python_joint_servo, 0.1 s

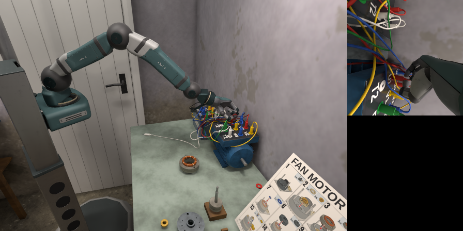R joints 44 56 80 -18 -59, 603 -546 188, 6 -77 -64, 100 0 9, 2, tips 14 35 103, 19 61 107, 6 43 72. Torso joints 754. Base. Camera -113 -967 657, 56 67 -49, 75 -66 -3
arm.servo_j([0.760, 0.972, 1.392, -0.319, -1.033])
arm.gripper.move(0.002)
arm.move_thumb(0.014, 0.035, 0.103)
arm.move_index(0.019, 0.061, 0.107)
arm.move_middle(0.006, 0.043, 0.072)
torso.move(0.754)
base.move(0.000, 0.000, 0.000)

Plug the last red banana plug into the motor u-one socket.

arm.servo_j([0.764, 0.986, 1.385, -0.321, -1.038])
arm.gripper.move(0.016)
arm.move_thumb(0.018, 0.025, 0.108)
arm.move_index(0.016, 0.069, 0.109)
arm.move_middle(0.006, 0.044, 0.074)
